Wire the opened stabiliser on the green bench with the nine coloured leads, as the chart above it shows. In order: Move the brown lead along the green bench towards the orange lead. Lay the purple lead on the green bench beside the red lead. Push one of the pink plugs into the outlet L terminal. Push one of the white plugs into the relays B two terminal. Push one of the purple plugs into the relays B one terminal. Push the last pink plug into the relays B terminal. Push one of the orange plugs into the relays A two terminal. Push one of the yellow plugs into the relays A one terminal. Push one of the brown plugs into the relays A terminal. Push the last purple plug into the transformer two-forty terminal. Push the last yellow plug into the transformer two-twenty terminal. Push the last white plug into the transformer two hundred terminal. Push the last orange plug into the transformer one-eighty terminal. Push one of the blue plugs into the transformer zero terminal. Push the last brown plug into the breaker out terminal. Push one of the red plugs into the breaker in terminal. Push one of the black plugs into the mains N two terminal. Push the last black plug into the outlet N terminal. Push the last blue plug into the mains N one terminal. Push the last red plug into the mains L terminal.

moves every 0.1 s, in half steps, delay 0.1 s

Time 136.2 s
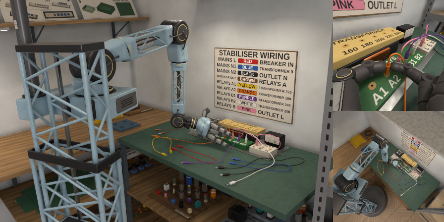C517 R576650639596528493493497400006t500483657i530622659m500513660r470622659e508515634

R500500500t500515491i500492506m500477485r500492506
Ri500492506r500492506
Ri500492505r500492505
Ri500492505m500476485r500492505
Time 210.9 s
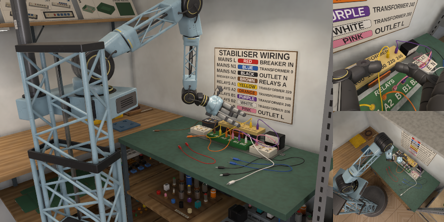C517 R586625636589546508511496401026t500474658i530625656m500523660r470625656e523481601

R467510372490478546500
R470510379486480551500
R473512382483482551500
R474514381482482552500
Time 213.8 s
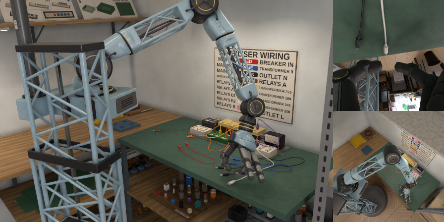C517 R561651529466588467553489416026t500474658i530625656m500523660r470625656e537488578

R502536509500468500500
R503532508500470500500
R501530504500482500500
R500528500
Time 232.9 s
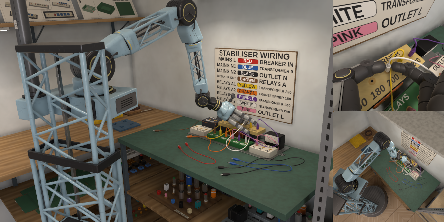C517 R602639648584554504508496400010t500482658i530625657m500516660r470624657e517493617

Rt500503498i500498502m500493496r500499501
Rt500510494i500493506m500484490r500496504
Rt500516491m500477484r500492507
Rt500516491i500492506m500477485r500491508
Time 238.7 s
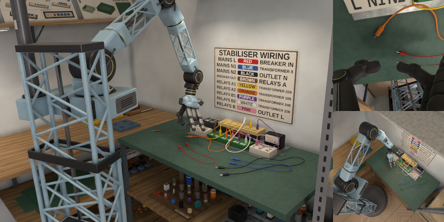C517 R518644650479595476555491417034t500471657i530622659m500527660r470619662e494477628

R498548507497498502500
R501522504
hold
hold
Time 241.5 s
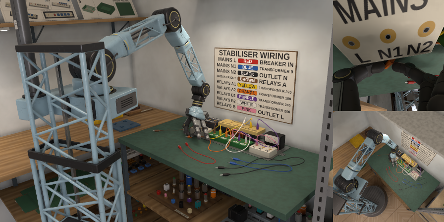C517 R526662661473592471552489415014t500480658i530625657m500517661r470624657e500501637

Rt500504499m500494499
Rt500500499m500499499
Rt500505496i500497502m500492494r500497503
Rt500510493i500494505m500484489r500493506
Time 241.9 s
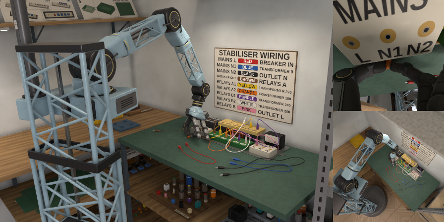C517 R526662661473592471552488415007t500483658i530624657m500512660r470624657e500501637

Rt500514492i500493506m500478486
Ri500492506r500492506
Rt500516490i500492506m500477486r500492506
R499496498i500492506r500492506
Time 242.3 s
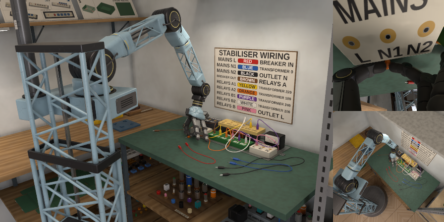C517 R526662661473592471552489415004t500483658i530614665m500511659r470615665e500501637

R496490498i500492505r500492505
R487484490i500492505r500492505e500476490
R473482475i500492505r500492505
R463476465i500492505r500492505
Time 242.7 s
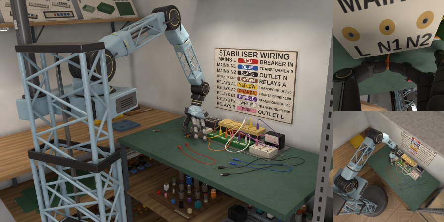C517 R524660659474592471551488415004t500483658i530606671m500511659r470606671e499498636

R458470464i500493504m500478486r500493504
R460462468
R471456475
R485462487
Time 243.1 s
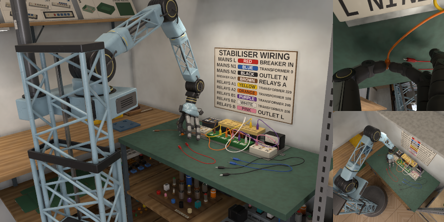C517 R516653652474592472551489415004t500483658i530599675m500511659r470599675e496488634

R494480495i500498501r500499500
hold
hold
R513474500505500491500r500497501
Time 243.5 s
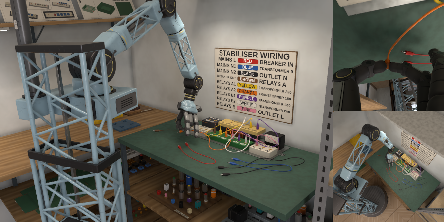C517 R515649651474592472552489415004t500483658i530597676m500511659r470597675e495483632

R523450500514498479500
R529440498523496467500
R534448494528494458500
R540452497531494451500
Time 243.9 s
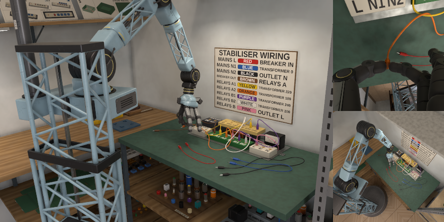C517 R521639651494599486552491415004t500484658i530597676m500511659r470595676e486468627

R546454497532496450500
R552456498532500450500
R559456498531504448500
R563458500530506447500
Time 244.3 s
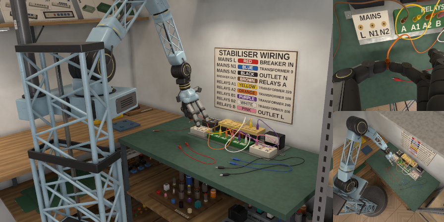C517 R531631651524597506550493414004t500484658i530597676m500510659r470595676e477458624

R564460501531510446500
R568466500529512445500e430538564
R570470499527512446500e434560576
R571474501526514445500e443582584
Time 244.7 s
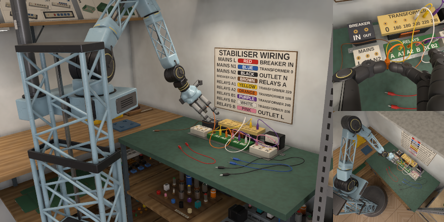C517 R546623652557579523542496409004t500483659i530597676m500510659r470595676e465459631

R575478503525514443500
R591484503520518447500
R608490506515522453500
R622508507508526468500t500517488i500499500m500479487e506608554
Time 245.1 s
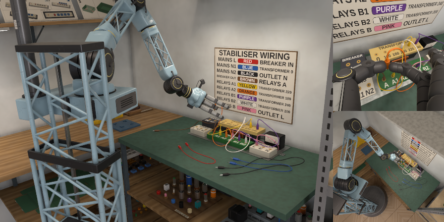C517 R564617653583550525531498405004t500483659i530597676m500510659r470595676e457476646

R623530509503526485500e524598537
R606554510502520496500e538592526
R580568506500512500500i500498500
R551570504t500517489m500476484
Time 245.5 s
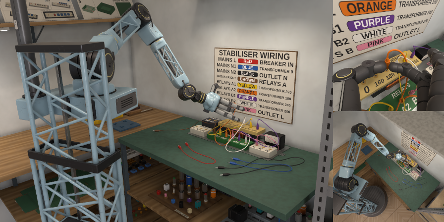C517 R587624655590542513515498401004t500484659i530596676m500510659r470595676e462495654

R530562502
R513538500
hold
R500502500
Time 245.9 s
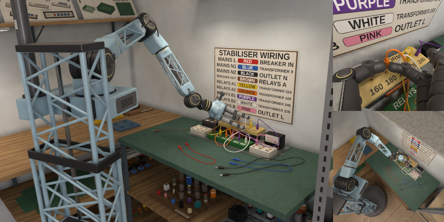C517 R593634655590542512514498401003t500483660i530594676m500509659r470595676e468508656

hold
hold
Rt500519487m500477485
hold
R500500500502500499500
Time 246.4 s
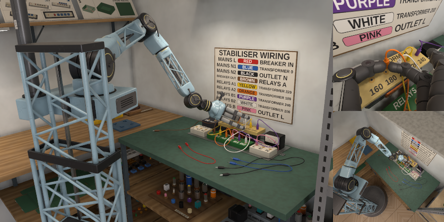C517 R593634655590542512514498401003t500483660i530594676m500509659r470595676e469508656

R500506503505500494500
R500512503507500490500
R500514503
R500512503
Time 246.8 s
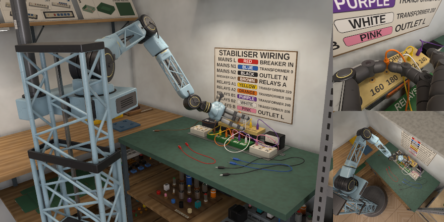C517 R593635656591538513514500401003t500483660i530594676m500509659r470595676e469511656

R500514500e496520505
R499518498
R499518498
R499514498
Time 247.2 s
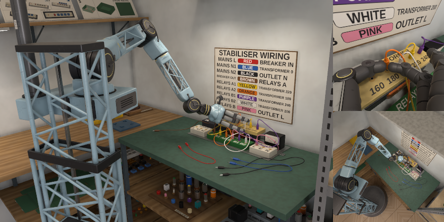C517 R593638656592537514514501401003t500483660i530594676m500509659r470594676e468515657

hold
hold
R500506500
hold
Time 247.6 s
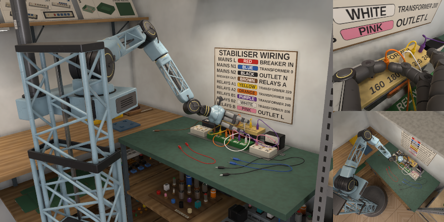C517 R593640656592537514514500401003t500483660i530594676m500509659r470594676e468516657

Rt500519488i500501500m500477486r500501500
R500502500t500513491i500510496m500485491r500509495
R502498499t500504495i500522488m500499498r500517491
R502498499501502504500t500497497i500522487m500508501r500523486
R504496499497504510500i500519486m500510501
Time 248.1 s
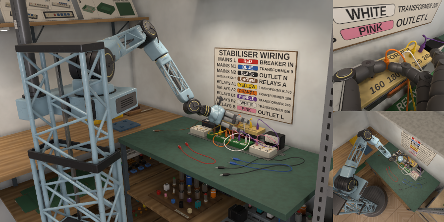C517 R593640656592537514514500401003t500483660i530604672m500509659r470601673e468516657

R506494501495506516500t500495500i500512490m500510502r500520484
R507494500494508522500t500498501m500504501r500519483
R510494500495508524500r500517484
R509496498494508522500m500499500r500513488
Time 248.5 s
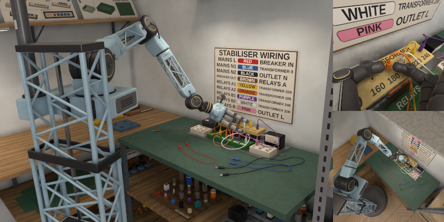C517 R594639656588547509511499401016t500480658i530623658m500519660r470622659e470510655

R504498499
Rr500504495
Rr500503497
Rr500503497
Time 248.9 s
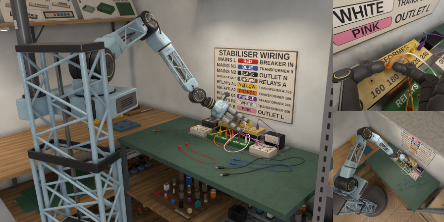C517 R595639656583555505508497400015t500480658i530624657m500518660r470629652e471506654

Rr500502498
Rr500499501
Rr500498502
Rt500501500m500499500r500498503
Rt500504500m500496500r500496504
Rt500505500m500495500r500496504
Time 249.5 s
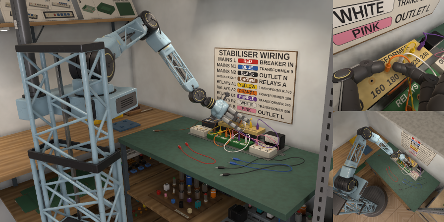C517 R595639656583555505508497400015t500480658i530624657m500518660r470629653e471506654

R503500500t500505500m500495500
Rt500500499m500499499
Rt500506496i500496503m500489494r500499501
Rt500512493i500493506m500480488r500496504
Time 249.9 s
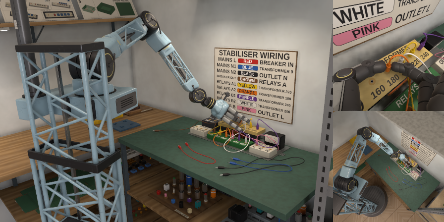C517 R595639656583555505508497400009t500483658i530624657m500515660r470623658e471506654

Rt500515490i500492506m500476484r500492506
Rt500515491i500492506m500477485r500491507
Ri500492506r500492506
Ri500492505r500492505
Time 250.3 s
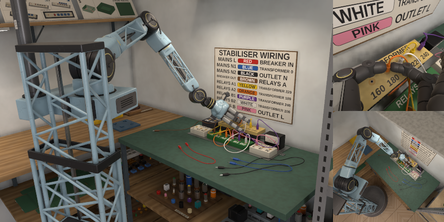C517 R595639656583555505508497400005t500484657i530614665m500513659r470614666e471506654

Ri500492505r500492505
Ri500492505m500477485r500492505
Ri500492504r500492505
R499500498i500493504r500492505
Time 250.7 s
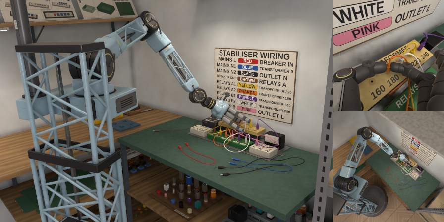C517 R595639656583555505508497400005t500485657i530604671m500513659r470605672e471506654

R499504498i500493504r500494503
R497510500
R497516500i500494503r500498501
R497520500r500497501
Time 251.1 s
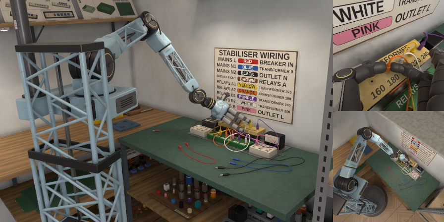C517 R595639656584555505508497400005t500485657i530598675m500513659r470599675e471506654

R499520498
R499520498
R499516498m500477486r500497501
hold
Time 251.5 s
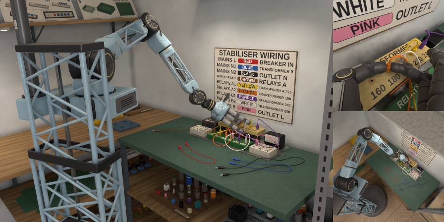C517 R595641656584555505508497400005t500485657i530595676m500513658r470596675e472508654

hold
hold
R498506497
R498500497
